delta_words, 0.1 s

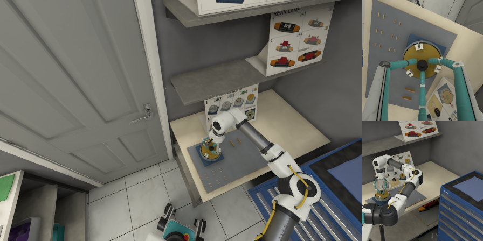R 187 818 363, 0 100 1, -21 -1 98, 37, tips 0 -25 199, 22 12 199, -21 12 200. Base. Camera 919, 0 82 57, 100 0 0

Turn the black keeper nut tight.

R right 0 ccw 6 close 1t500500500i500500500m500500500 B500500500
